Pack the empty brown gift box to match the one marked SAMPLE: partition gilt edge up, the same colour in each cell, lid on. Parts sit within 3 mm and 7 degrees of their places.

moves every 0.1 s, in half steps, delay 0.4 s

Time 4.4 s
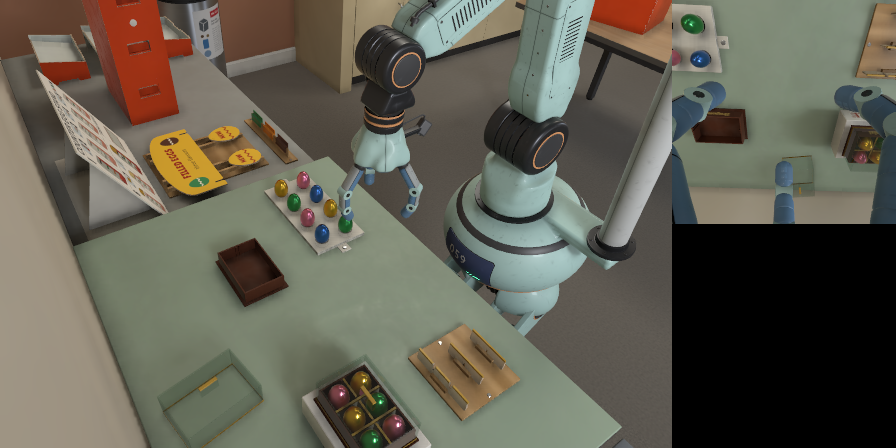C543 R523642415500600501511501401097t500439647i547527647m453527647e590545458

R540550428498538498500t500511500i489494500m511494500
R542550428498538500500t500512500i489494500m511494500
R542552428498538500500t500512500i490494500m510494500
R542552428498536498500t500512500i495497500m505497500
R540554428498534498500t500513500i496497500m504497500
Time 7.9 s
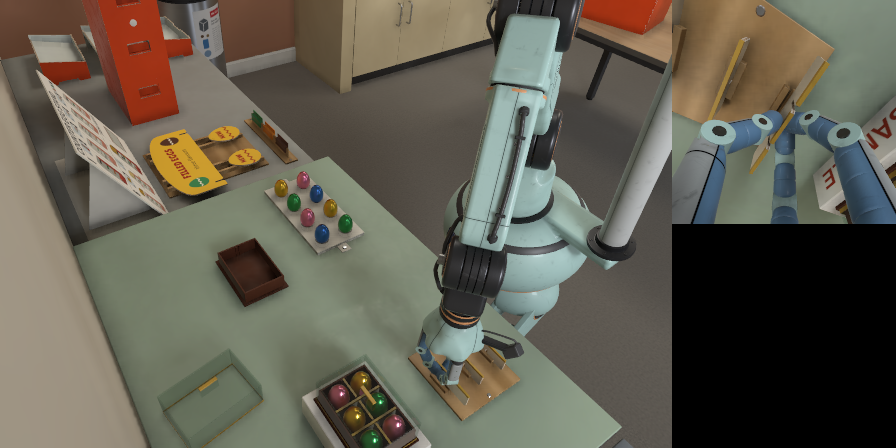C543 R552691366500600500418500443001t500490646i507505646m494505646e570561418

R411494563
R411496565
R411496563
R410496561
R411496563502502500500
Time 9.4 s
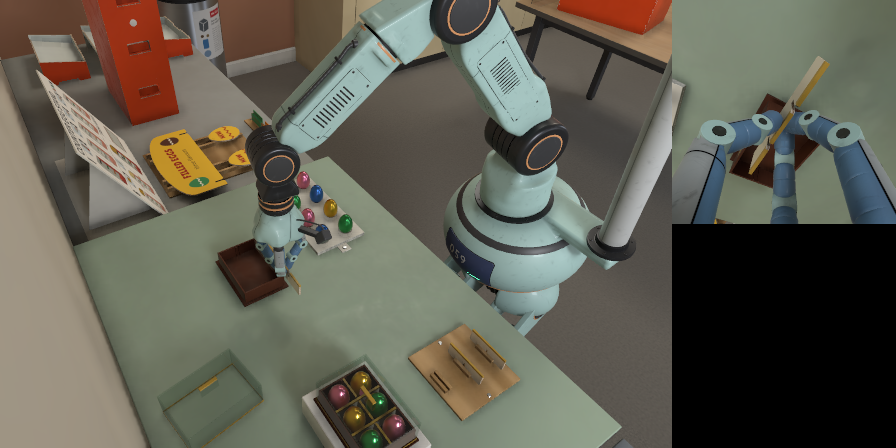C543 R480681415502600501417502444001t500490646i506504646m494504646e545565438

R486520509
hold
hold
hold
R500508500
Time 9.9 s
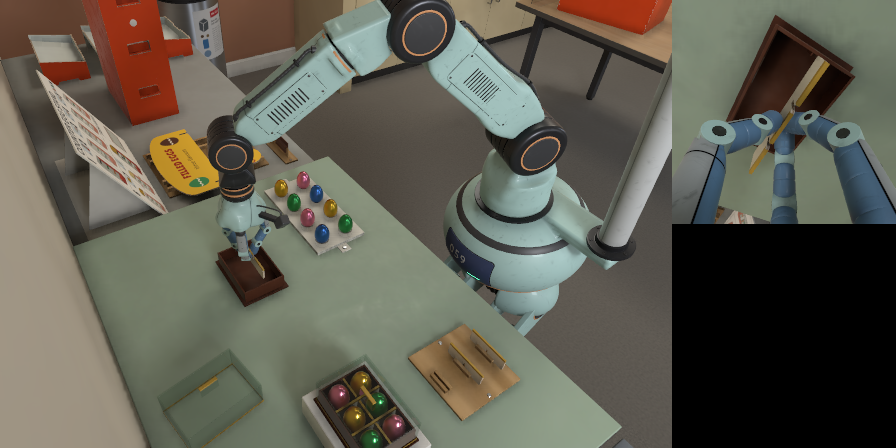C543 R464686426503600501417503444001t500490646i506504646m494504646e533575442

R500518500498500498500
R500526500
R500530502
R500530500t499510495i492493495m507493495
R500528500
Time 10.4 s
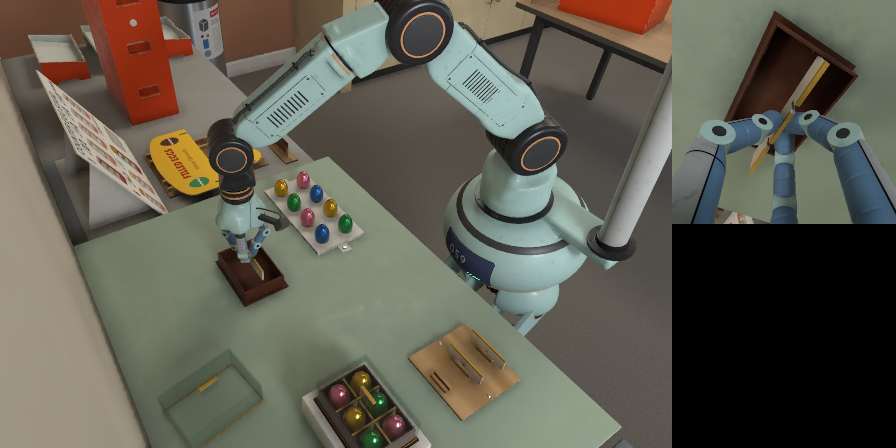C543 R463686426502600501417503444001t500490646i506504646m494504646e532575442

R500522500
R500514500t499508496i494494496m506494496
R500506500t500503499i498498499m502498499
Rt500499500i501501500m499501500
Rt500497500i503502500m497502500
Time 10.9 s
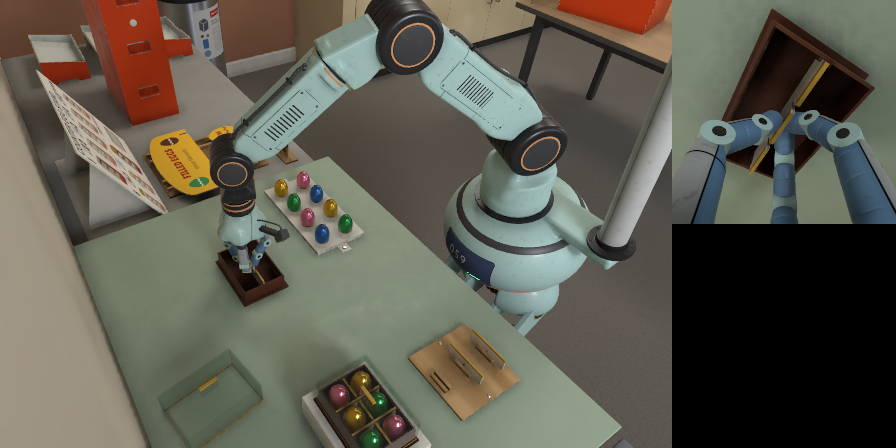C543 R464694426503600500417503444001t500490646i506504646m494504646e529579441

Rt500495500i505502500m495502500
Rt500492500i509504500m491504500
Rt500495500i507503500m493503500
Rt500498500
hold
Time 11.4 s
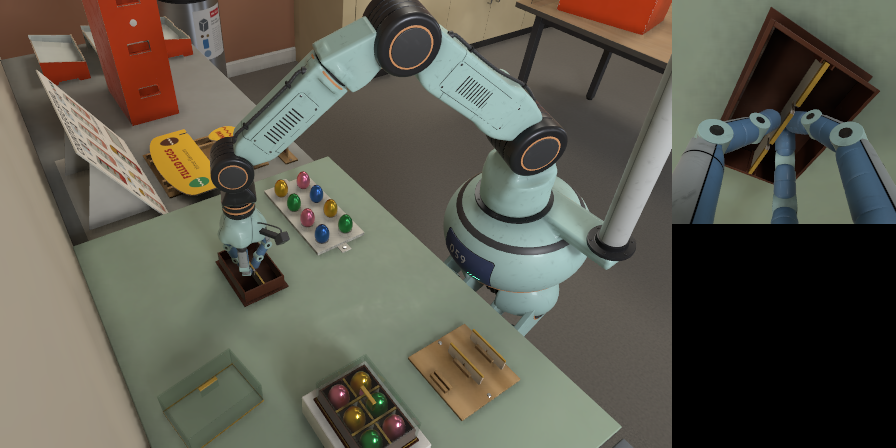C543 R464696426503600500417503444006t500487647i508506646m492506646e528580441

hold
R500482500
R505462497t500497500i502501501m497501501
R533454481
R562458463i502501500m498501500
R582470451
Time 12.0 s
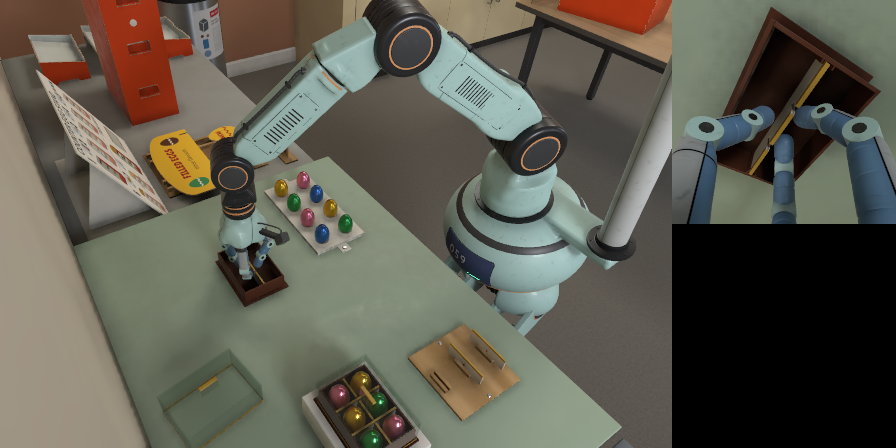C543 R464696426503600500417503444020t500482647i516509646m484509646e528580441

R592488449500500500500
R595494446
R593494446
R593496446
R595496446
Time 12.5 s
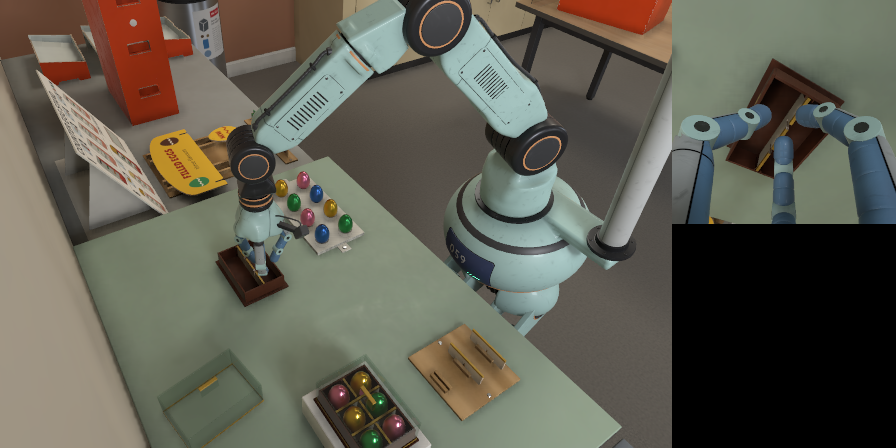C543 R475686419503600500417502444025t500479647i518510646m482510647e539570440

R593496446500500500500
R593494444
R593494446
R595494446
R593496446498500498500
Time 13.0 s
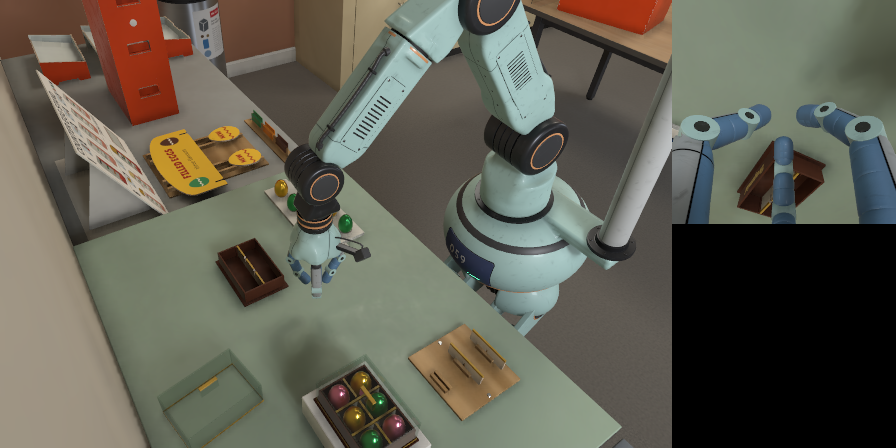C543 R499685407502600501417502444026t500479647i518510646m482510646e553561436

R595496444
R595496444
R591494447500500500500
R595494446
R595496446
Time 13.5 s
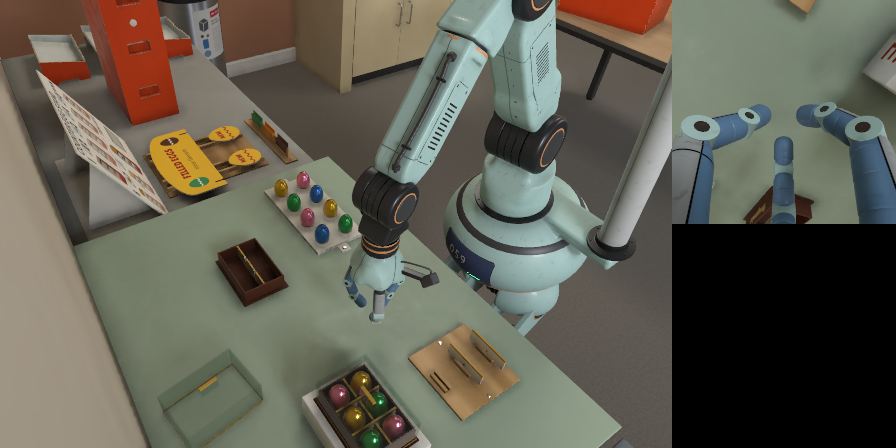C543 R524683392501600501417501444026t500479647i518510646m482510646e565555434

R593502446
R588510449
R562522463
R534528479
R513520491
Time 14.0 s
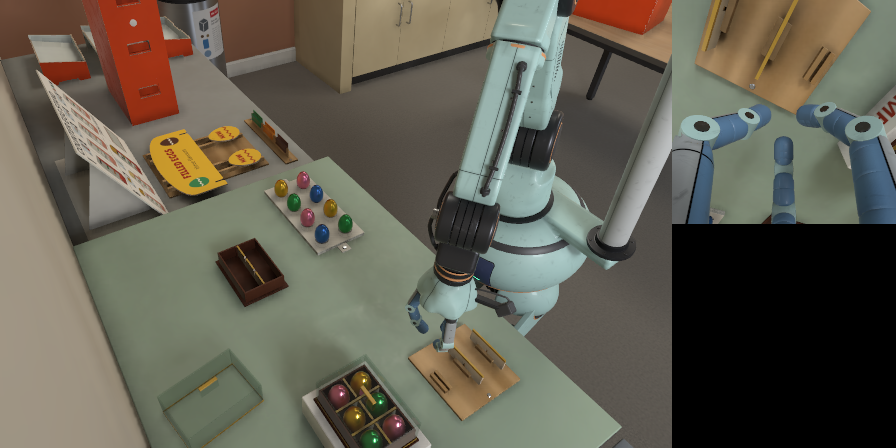C543 R553682377499600501417500444026t500479647i518510646m482510646e573554430

R504506497
R500500500498500500500
R500500500
hold
R500502500
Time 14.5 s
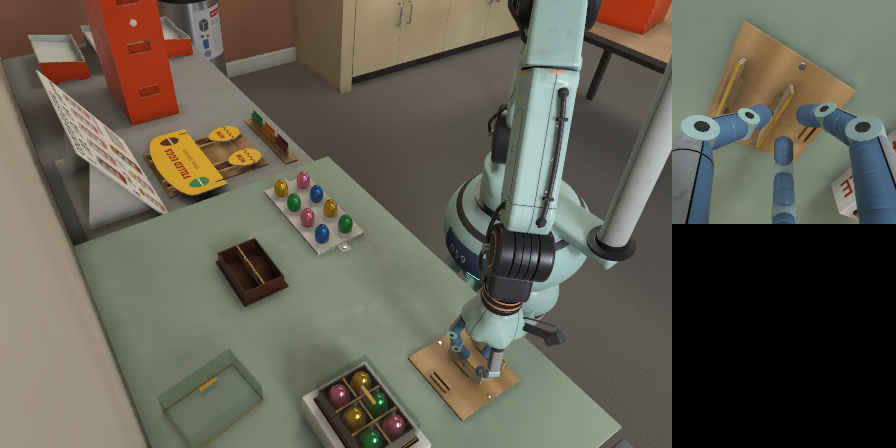C543 R567686369500600501417500444026t500479647i518510646m482510646e576556423

R500514498
R498528498t500506500i496498500m504498500
R498530498502500500500
R500528500t500506500i496498500m504498500
R500520500t500506500i496498500m504498500
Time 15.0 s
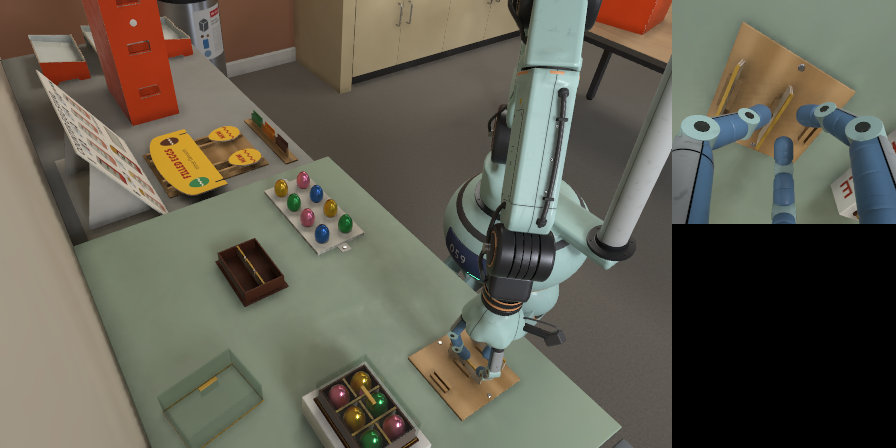C543 R567686369500600500417500444026t500479647i518510646m482510646e576556423

R500512500t500506500i496498500m504498500
R500504500t500506500i496497500m504498500
Rt500506500i496497500m504497500
Rt500500499i496497500m502498500
Ri495497500m500500499
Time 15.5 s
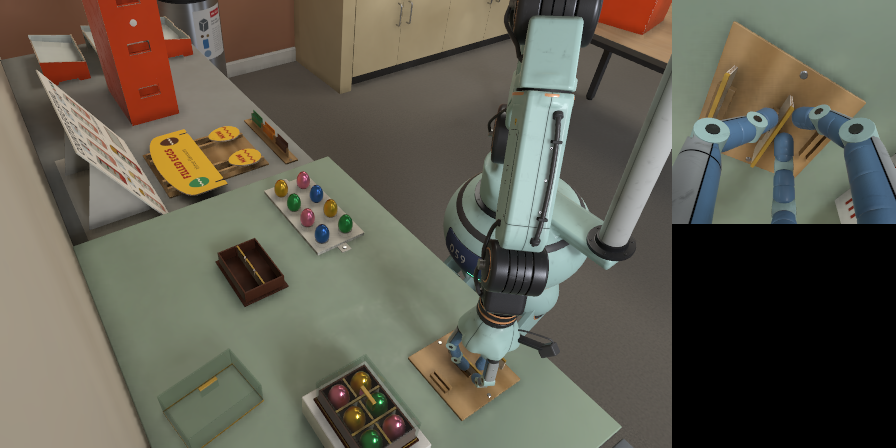C543 R567693368500600501417500444014t500486647i514508647m486508647e574560418

Ri494496499
Rt500505498i497498498m503498498
R500498500t500509497i495496496m508495497
R500482500500498500500t500511495i492494493m511493494
R496464503500494500500t500510495i491492493
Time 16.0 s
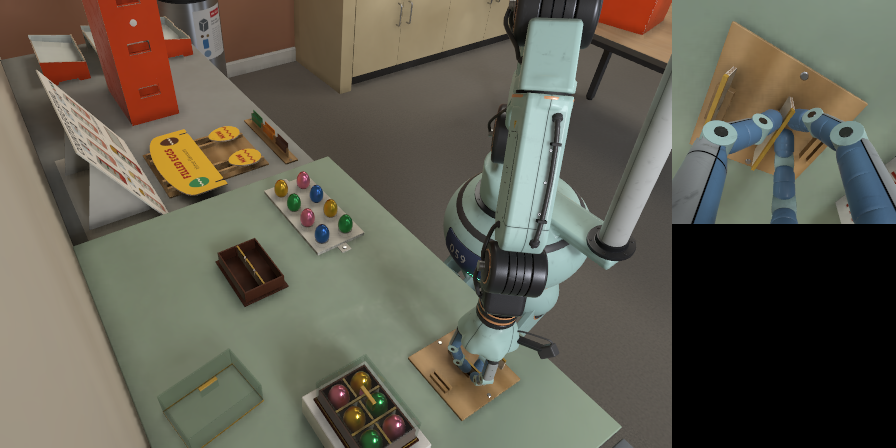C543 R567694368500600501417500444007t500489647i509506648m490506647e574560417

R480456514500480500500t500510495i492492494m508493495
R458460525500468500500
R433474540502464500500
R414484550502464500500
R409492555502462500500
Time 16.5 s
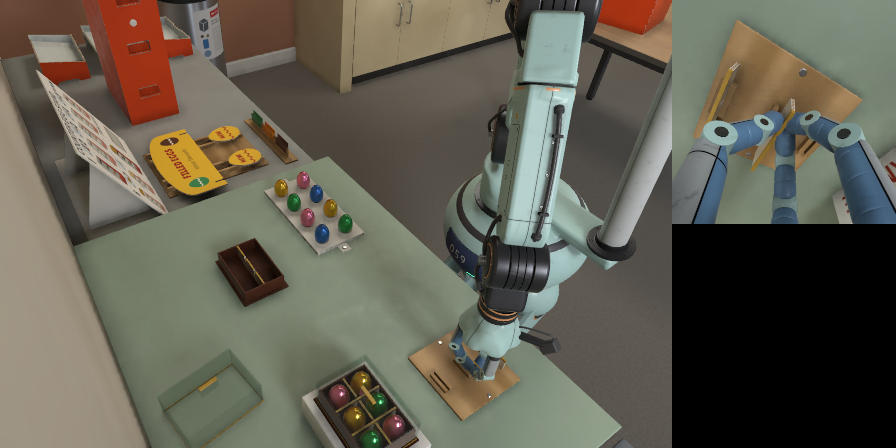C543 R567690369500600501418500442001t500491647i506505646m493505645e575558420

R411494555502462502500i493491494m507492495
R411494555500462502500
R409494555500460502500
R409496555502460502500i494491495
R411496555502462502500
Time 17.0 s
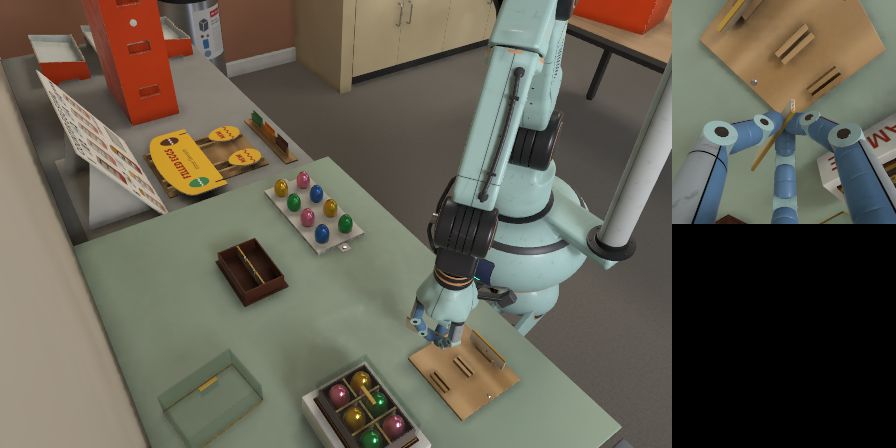C543 R548683379501600501442501419001t500491647i506505646m493505645e571555430

R409496555502462502500
R409494555502460502500
R409494555502460502500
R411496553503462504500i494491495m506492495
R409496553503462504500
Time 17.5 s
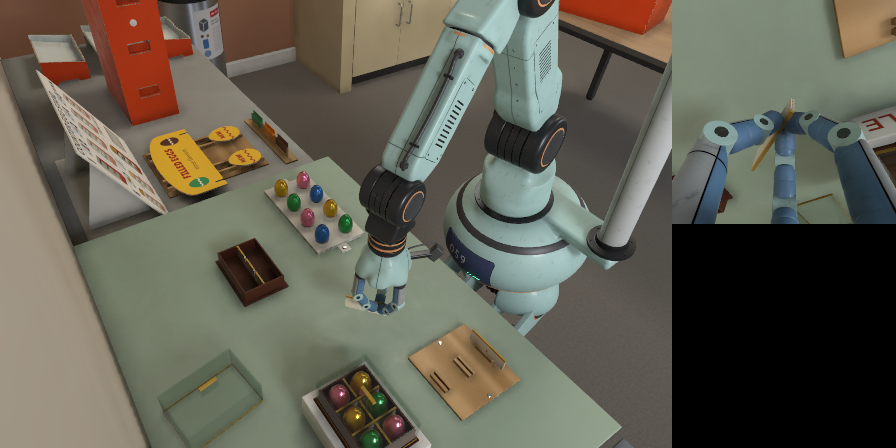C543 R524682394501600501474501403001t500491647i507504646m493505645e565555435

R409496555502462502500
R411496555502462502500
R413496554502462502500
R415502552502462502500i495491496m505492496
R420510549502464502500
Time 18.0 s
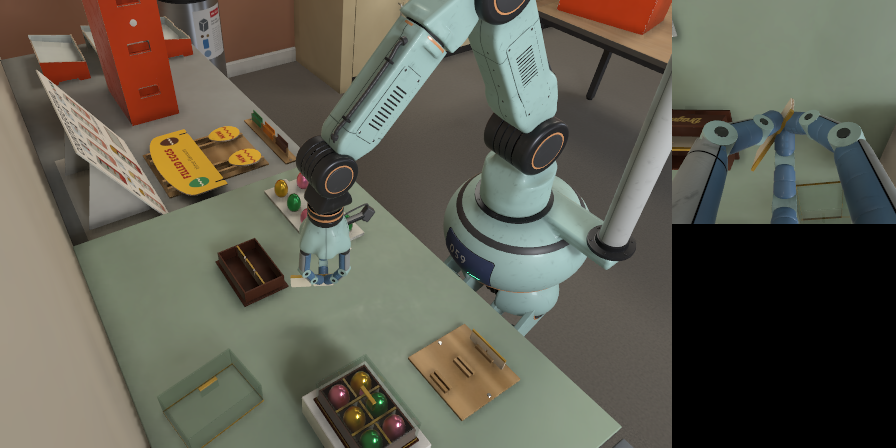C543 R500680408500600502511502401001t500490647i507504646m493505645e555559438

R446522534500468502500
R471526516500474502500
R489518506500484502500
hold
hold
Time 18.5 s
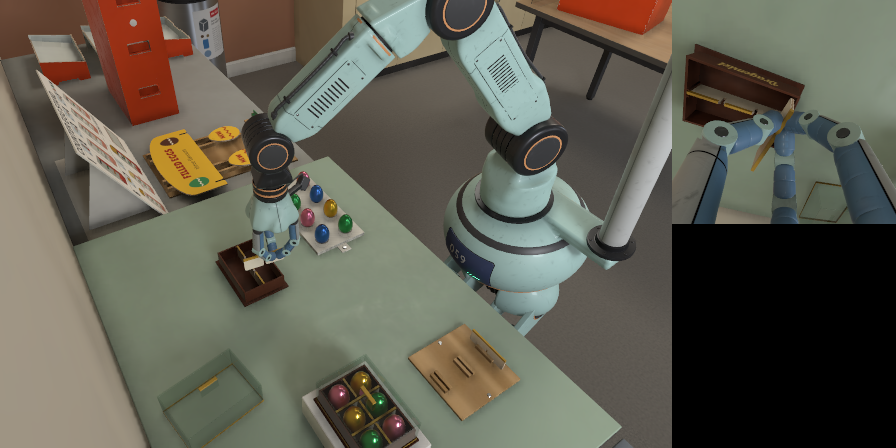C543 R476680422499600503545503411001t500490647i507504646m493504645e543566441

hold
R500510498505502503500
R500520498507502505500
R500526498505502503500m504491496
R500528500
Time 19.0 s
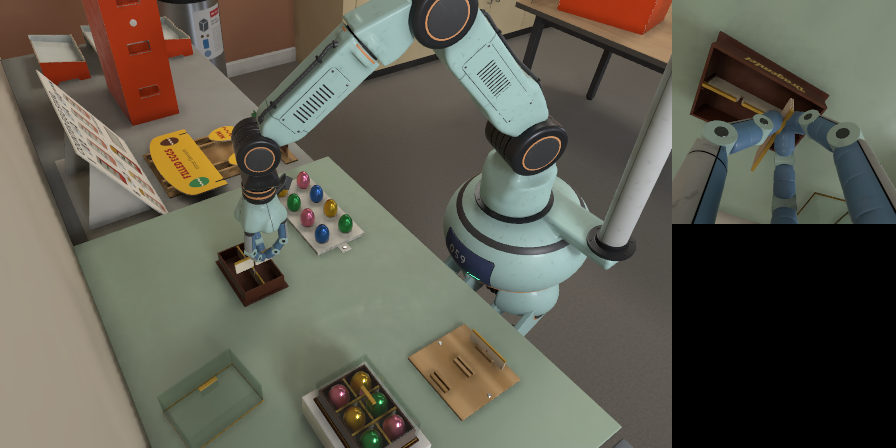C543 R472684424499600502556503417001t500490647i507504646m493504645e539568442

R500526502
R500520500
R500514500
R500508500t500508496i496494497m504494497
R500504500t500503499i499498499m501498499
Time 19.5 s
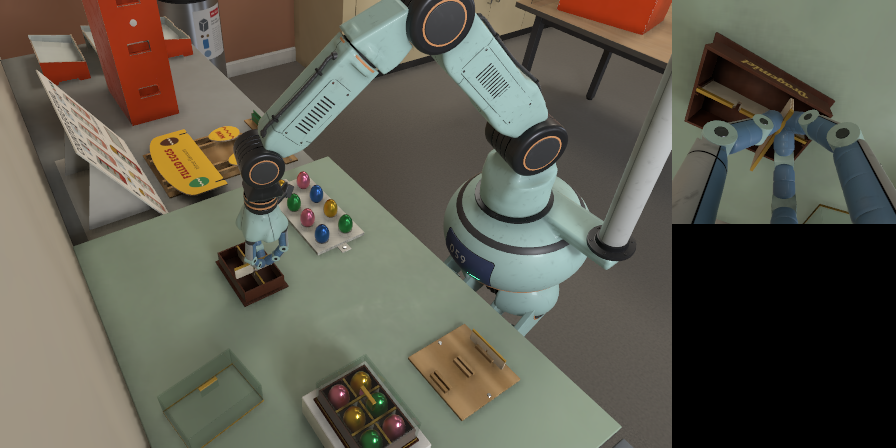C543 R472689424496600505555507417001t500490647i507504646m493504645e538570440

R500502500t500499500i501501500m499500500
Rt500497500i503502500m497501500
Rt500497500i504501500m496502500
Rt500498499i503501500
Ri502501500m498501500
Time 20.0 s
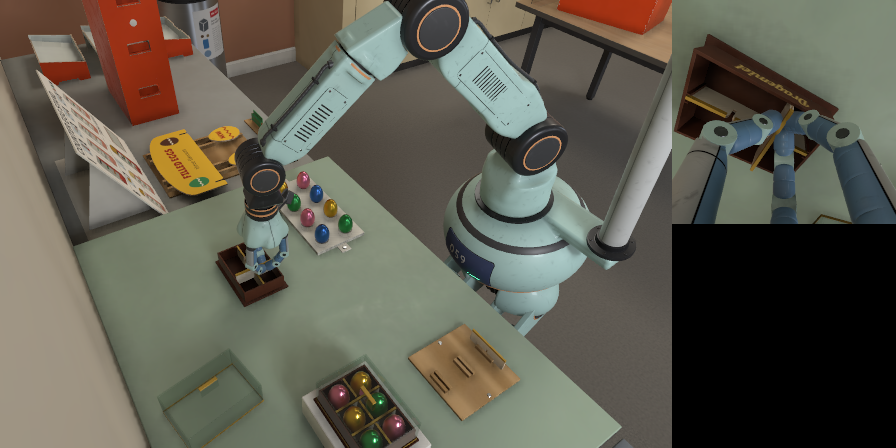C543 R472693424496600505555507417002t500490647i507504646m493504646e536572439

Ri502501500
Rm499500501
hold
hold
R504484499500506500500
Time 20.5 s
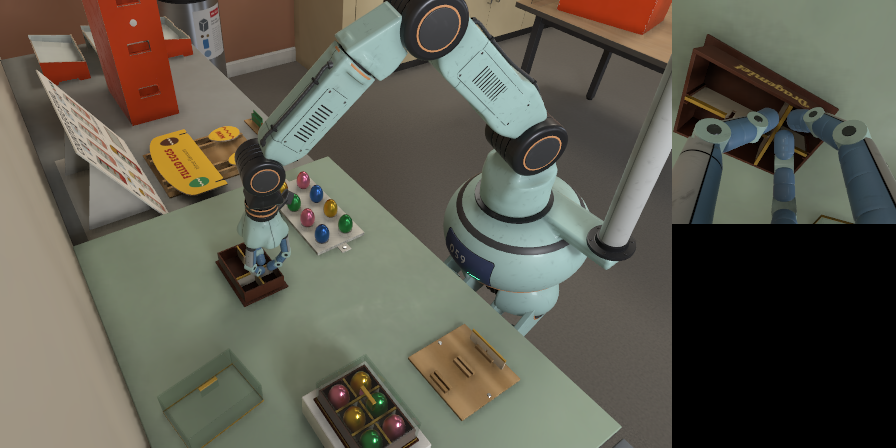C543 R472693424496600505555507417010t500486647i510506646m489506646e536572439

R511468496500514500500t500494500i506503500m495503500
R535462483498524500500t500493500i507504500m494504500
R561468469498532500500
R582480461498536500500
R591490457498536498500
R595496456498534498500
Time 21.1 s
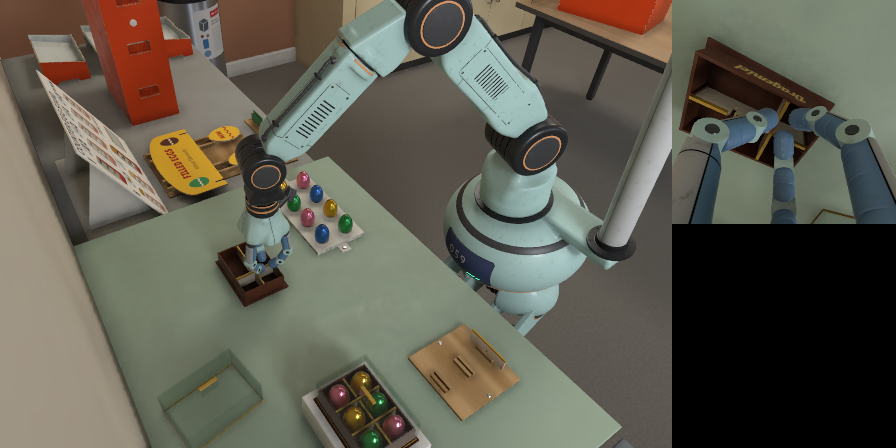C543 R473689424496600506550507414014t500484647i513507646m487507647e538570440

R599496453498536498500
R599496453498538498500
R597496454498538498500
R597496454498538498500
R595496454498538498500
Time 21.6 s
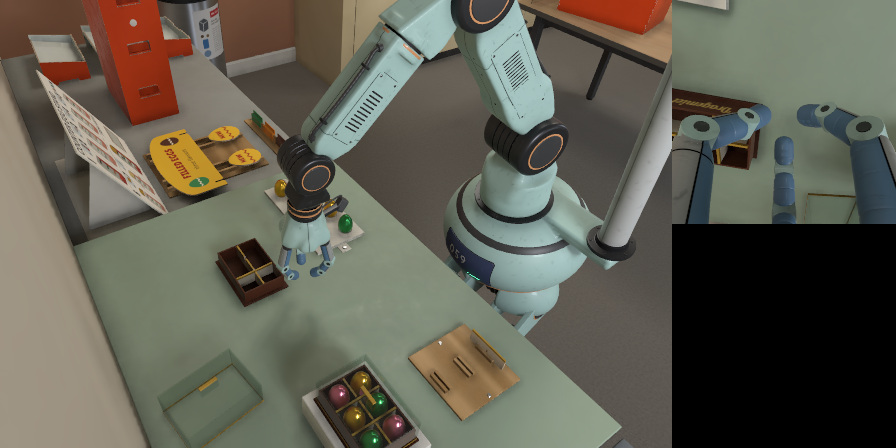C543 R492684415497600505523505403026t500479647i518511646m482510647e552560438

R597498454498536498500
R599498453498538498500
R597496454495538497500
R599496453495538497500
R597496454498536498500
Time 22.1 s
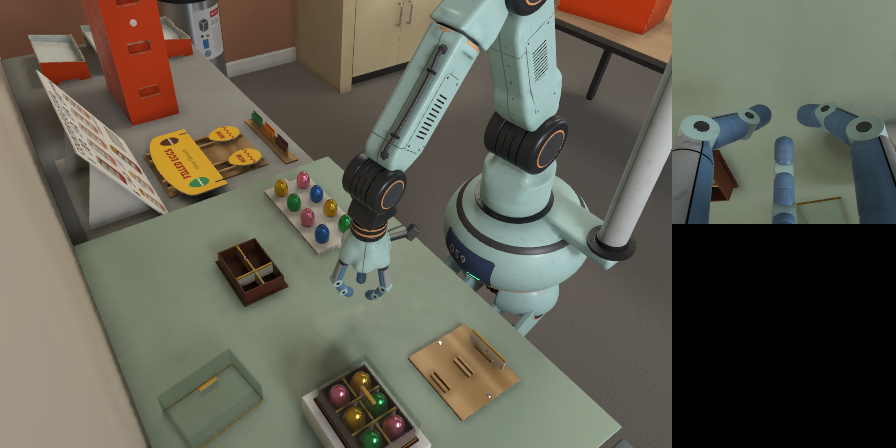C543 R522683402498600504485504401026t500479647i519511646m482511647e565554437

R597496454498536498500
R599496453498538498500
R599498453497538496500
R595504454497536496500
R587512458498534498500
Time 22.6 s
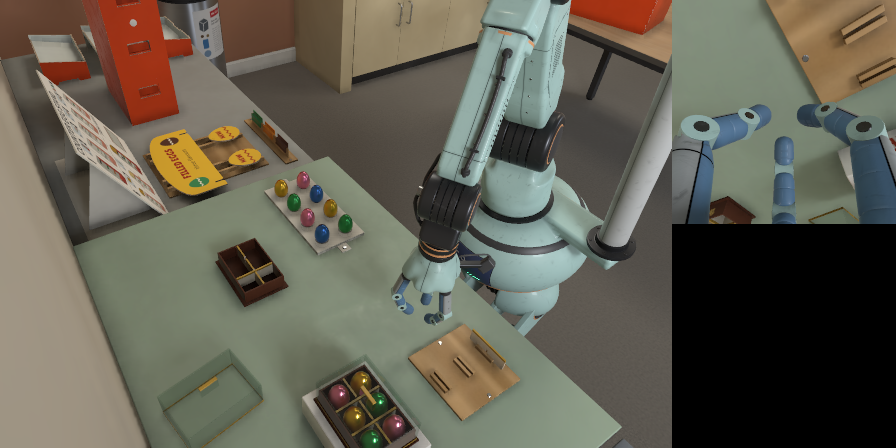C543 R548682390499600503451502413026t500479647i519511646m482511647e574551437

R561522469498530498500
R533528483496526499500
R513520493498516498500
hold
R500500500500500498500
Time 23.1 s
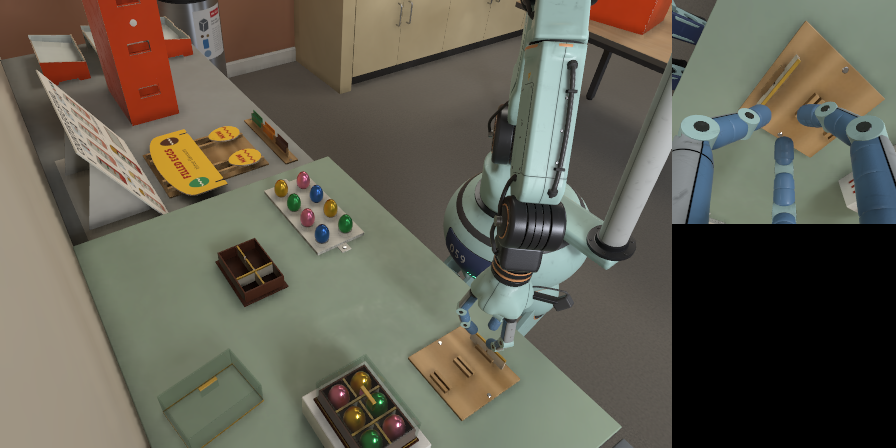C543 R574683379499600501425500434026t500479647i519511646m482511647e580552431

R500500500
hold
R500504500
R500514498
R500526498t500505500i496498500m504497500
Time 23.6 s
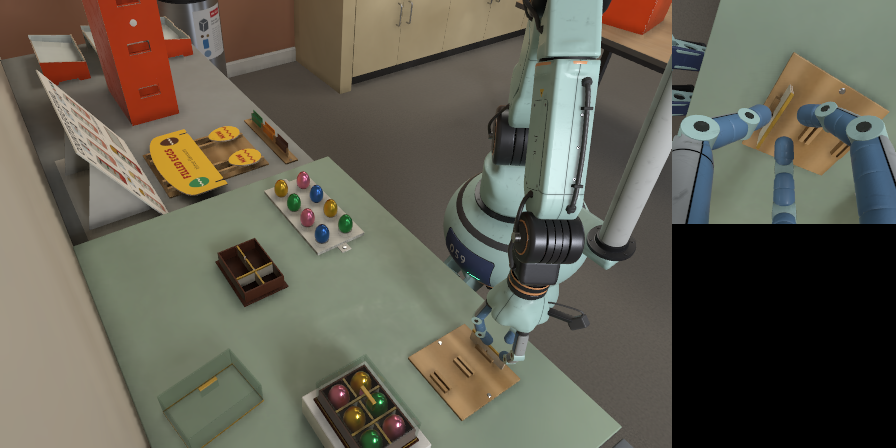C543 R579686376500600500417500444026t500479647i519511646m482511647e580553427

R500530498
R500528500t500505500i496498500m504497500
R500520500t500505500i496498500m505498500
R500512500t500505500i496498500m505498500
Rt500505500i496498500m505498500
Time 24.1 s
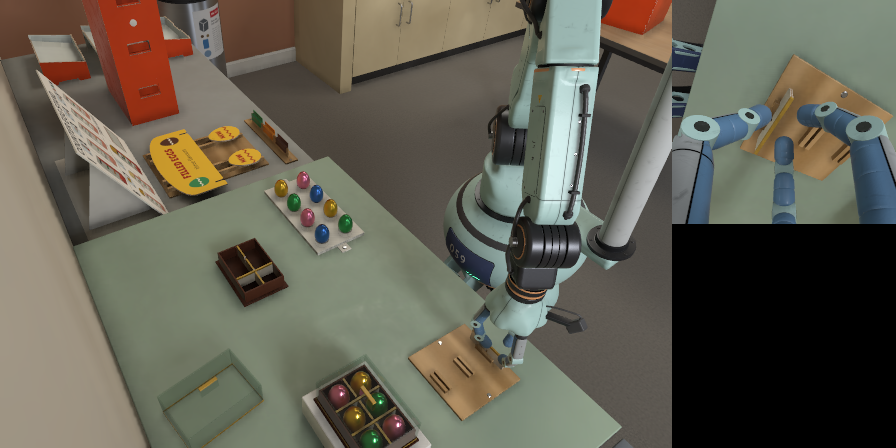C543 R579689376500600500417500444025t500480647i518510646m483510647e580555425

Rt500505500i496497500m505497500
R500500500t500505500i496497500m505497500
Rt500500499i496497500m501499500
Ri495497500m500499499
Ri494496499
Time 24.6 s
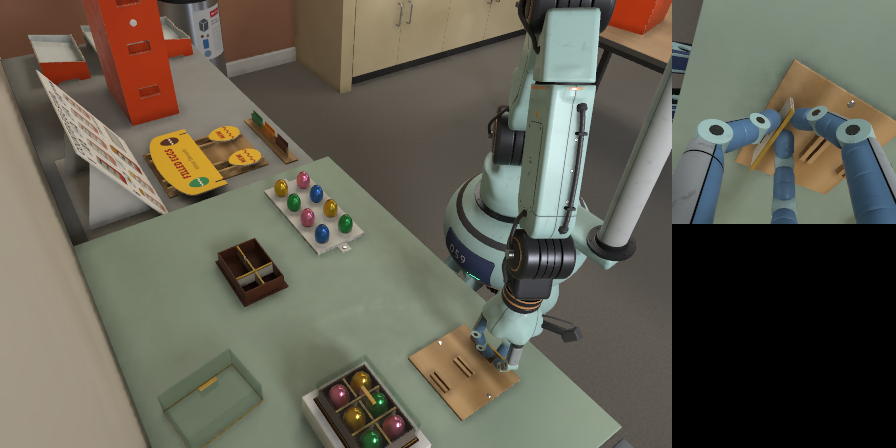C543 R579694376500600500417500444010t500488647i512507647m489507647e579557421

R500498500t500504499i497498498m504497498
R500482500500498500500t500508497i495497496m509495496
R496466503500494500500t500511495i492494493m512492493
R478458513500482500500i491493493m511492493
R454460524500470500500
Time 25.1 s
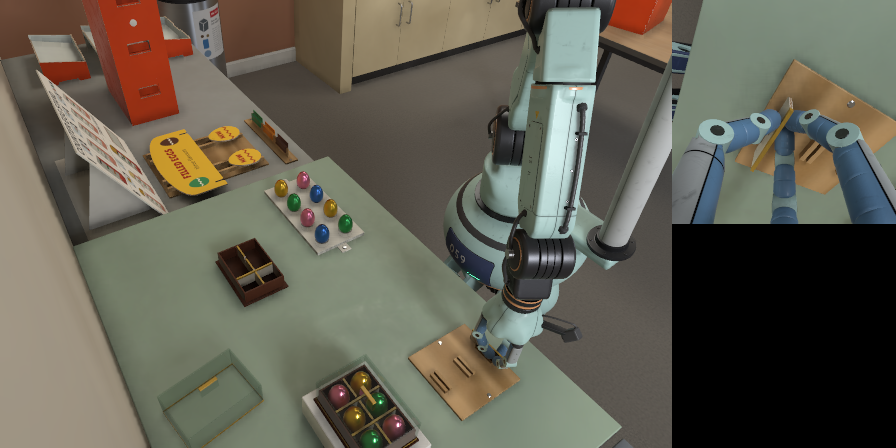C543 R579694376500600500417500444005t500488647i508505648m492506647e579557421

R428472537502468500500
R412484547502468500500m509492494
R404492550502466502500
R402494551500464502500
R402496551500464502500
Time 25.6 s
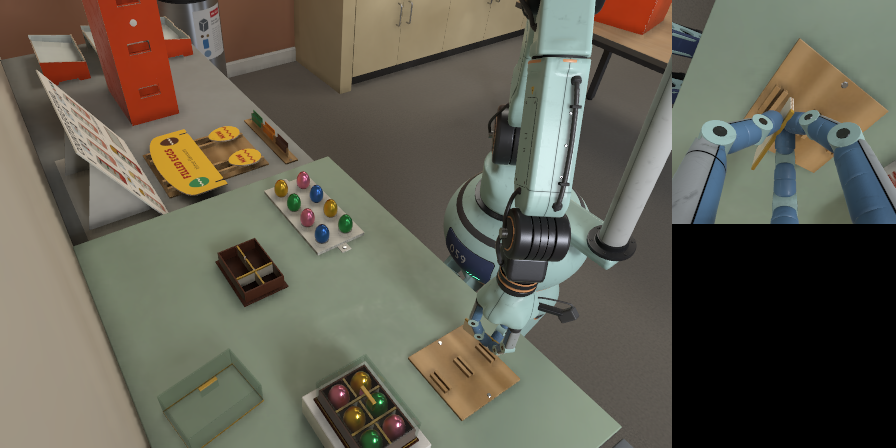C543 R574686379500600500425500434001t500490647i507504646m494505646e579553430

R404496548502466502500
R402496551503464504500
R402496551503464504500
R403496553502464502500
R402496551502464502500
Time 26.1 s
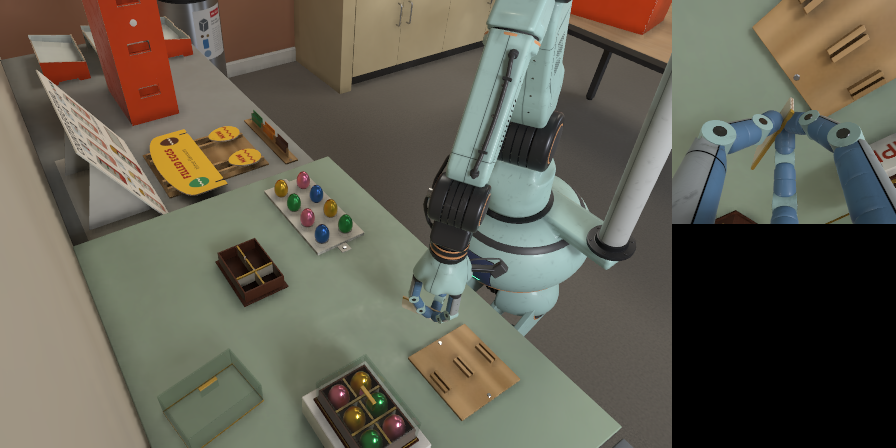C543 R548683391501600500450500413001t500490647i506504646m494504646e574551437

R402494551503464504500i492492494
R404494550503464504500
R402496551502464502500
R400498551502464502500
R404496550502466502500
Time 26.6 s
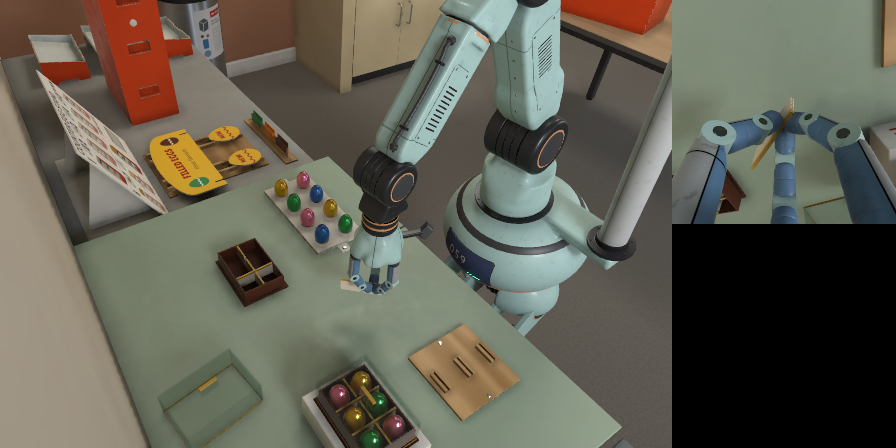C543 R522682405501600501482501402001t500490647i506504646m494504646e566553440

R403496553502464502500t500510495m508492494
R402496551502464502500
R404498550502466502500
R408502549502466502500
R417510543500468502500
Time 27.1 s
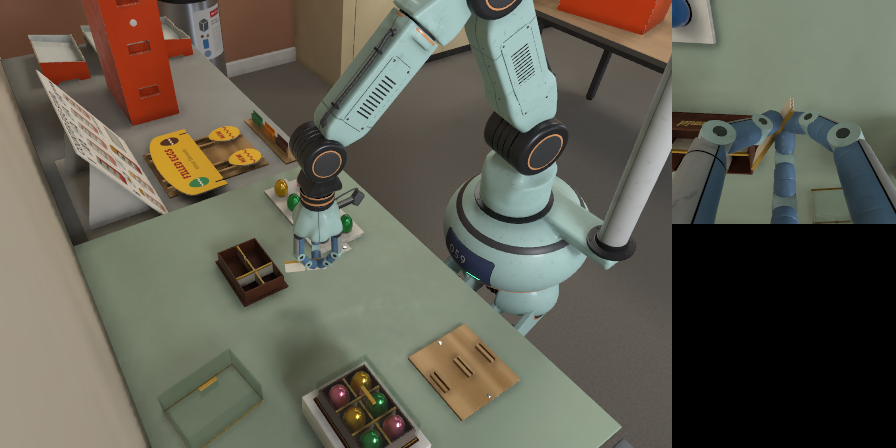C543 R499680416500600502512502401001t500490647i507504646m494504646e554558441

R439522531500470502500
R467528517500476502500
R487518507501486504500
hold
Ri493492495m507491495
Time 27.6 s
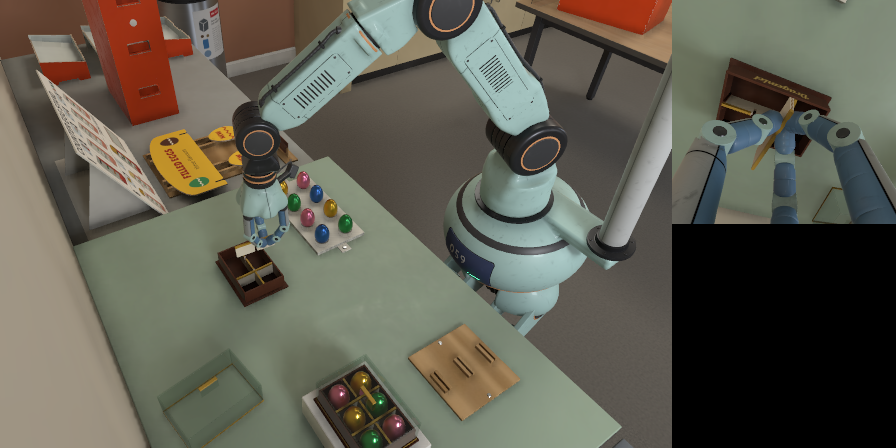C543 R470680430500600502546502411001t500490647i507504646m494504646e540567444

hold
R500502498
R502512500500502500500
R502522500498504502500
R502526500
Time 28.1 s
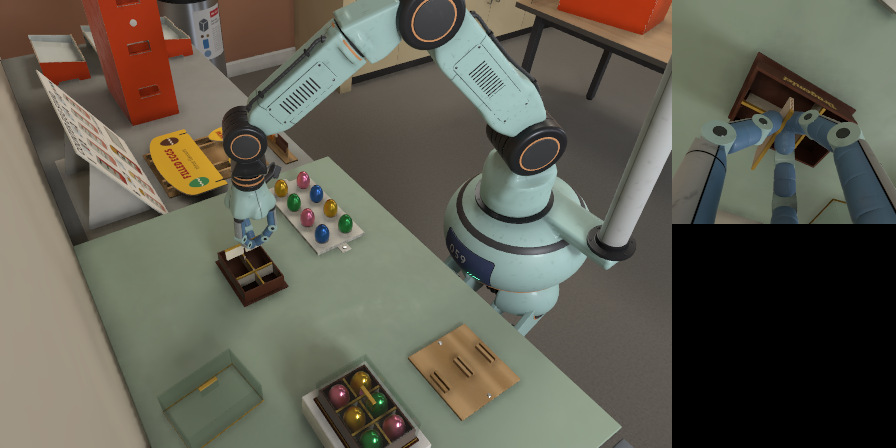C543 R466684433498600502556503417001t500490647i507504646m494504646e536570445

R500526500
R500524500
R500520500
R500514500
R500508500t500508496i495494496m505493496
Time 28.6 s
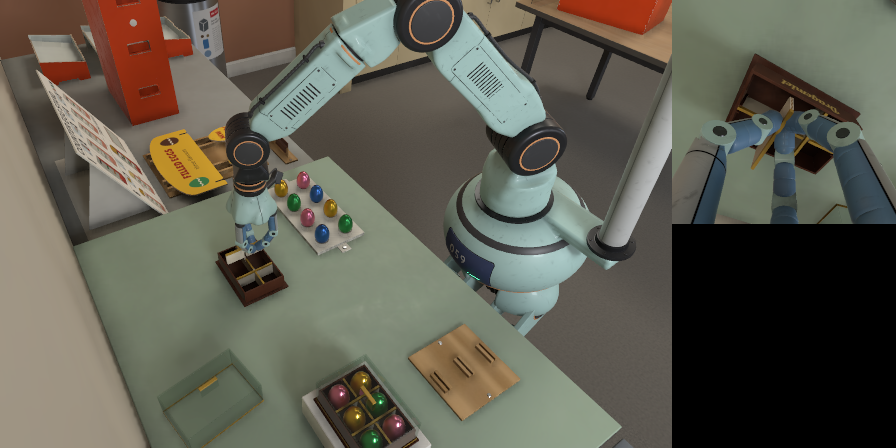C543 R466688433497600502554503416001t500490647i507504646m494504646e535571445

R500504500t500503499i498498499m502498499
Rt500499500i501501500m499501500
Rt500497500i503502500m497502500
Rt500496500i504502500m496502500
Ri503501500m497501500
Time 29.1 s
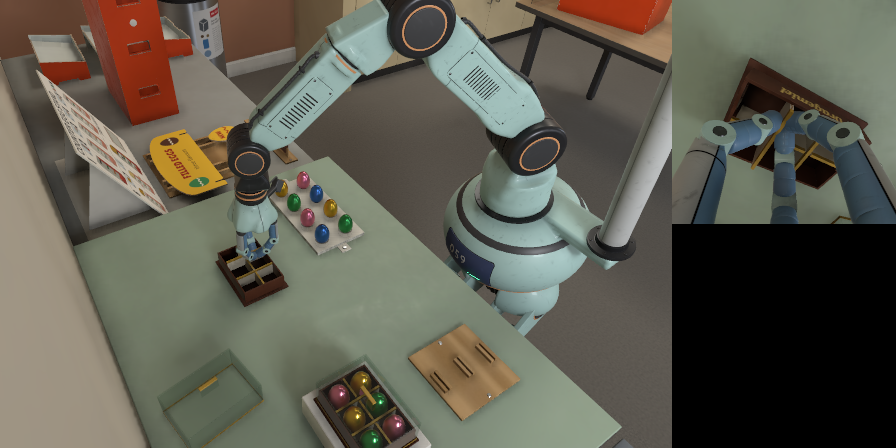C543 R466693433497600502554503416001t500490647i507504646m494504646e533574444

Rt500500499m497501500
Ri501501500
Rt500501500i501501500
Rm499500500
Ri501500500m499500500
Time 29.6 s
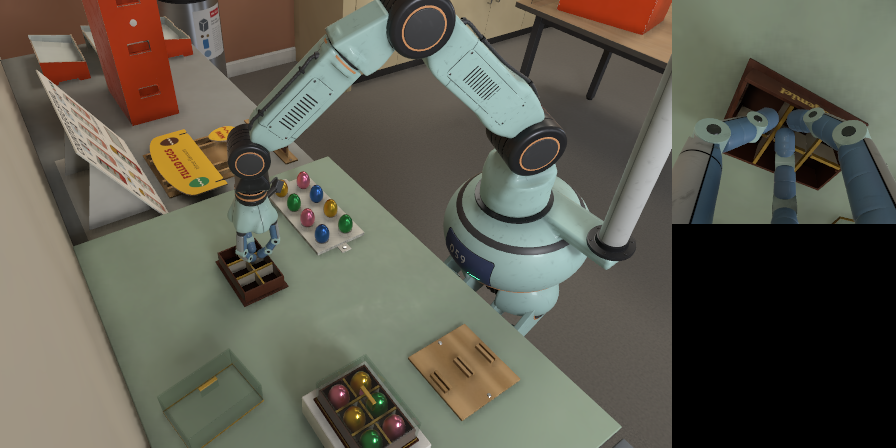C543 R466693433497600502554503416010t500485647i510506646m490506647e533574444

hold
hold
hold
R502484502
R508466509500500498500t500494500i505503500m495503500
R528460529t500485500i513507500m487507500
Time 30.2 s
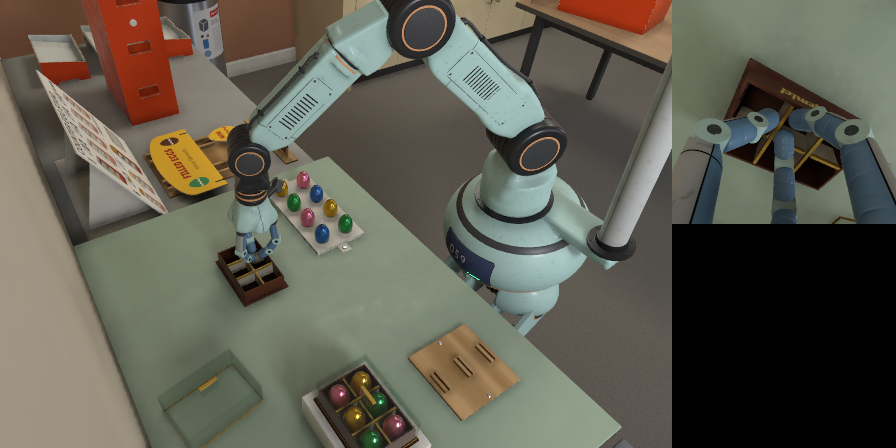C543 R466693433497600502554503416011t500486647i512507646m488507647e533574444

R549464551i512507500
R562472565
R567484570500500498500
R568490572
R568490572500500498500
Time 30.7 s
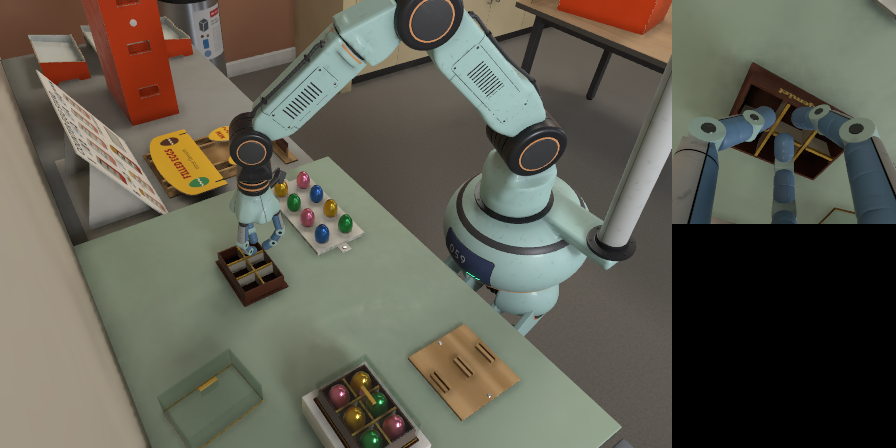C543 R469687435498600501554502416023t500480647i516509646m484510647e537569446

R570488571
R568490572502498498500
R565496570
R560504565499500496500
R544516546
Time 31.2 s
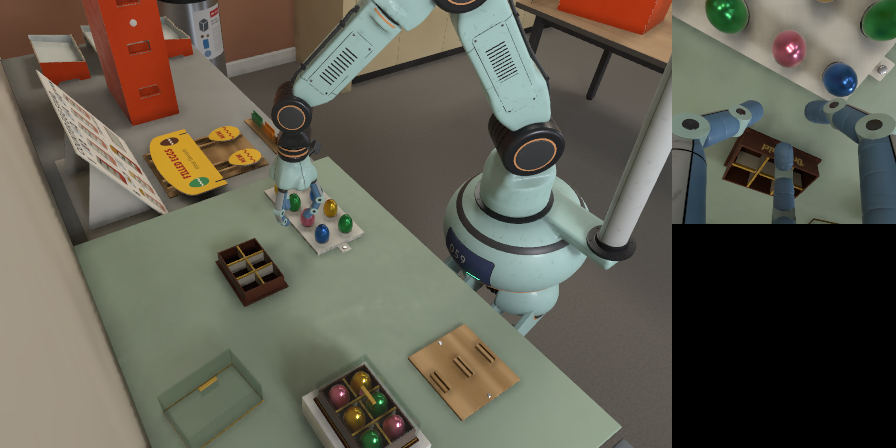C543 R487682455498600500554501416041t500471647i525514646m475514647e550558454

R526526525502500498500
R510520510
hold
hold
hold
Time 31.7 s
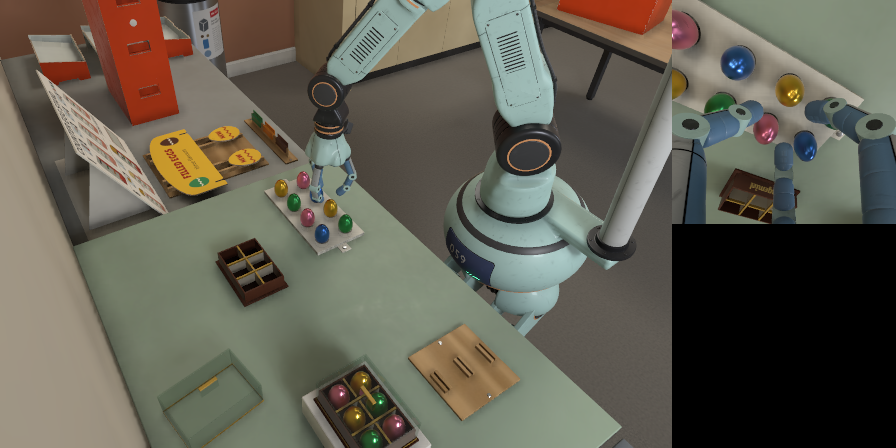C543 R502682471499600499555500416041t500471647i525514646m475514647e558553459

R501510496
R503520493t500507500i495497500m505497500
R503526495t500513500i490494500m511494500
R502526500t500512500i490494500m511494500
R500520500t500506500i496498500m505497500
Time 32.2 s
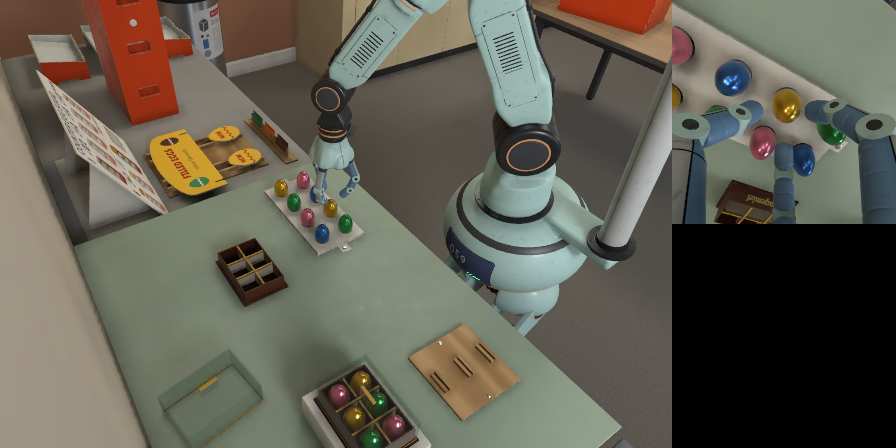C543 R505685473500600500555500416041t500471647i525514646m475514647e557554459

R500512500t500503500i495497500m504498500
Rt500503498i496498498m504498498
Rt500507497i492495496m508495496
Rt500509495i489494494m511493493
R500504500t500509496
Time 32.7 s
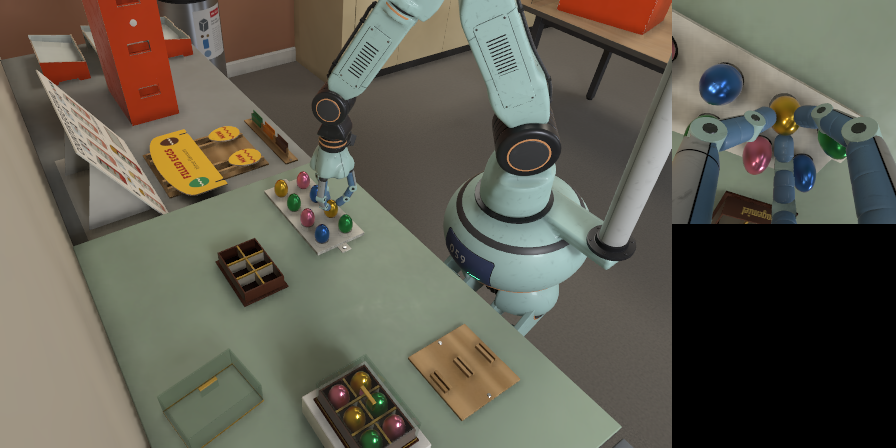C543 R505691473500600500555500416019t500484647i516509647m485509647e552556460

hold
Rm511494495
R500500500i490494495
R500482500
R498460498
R489434486
R476420472
R455436450
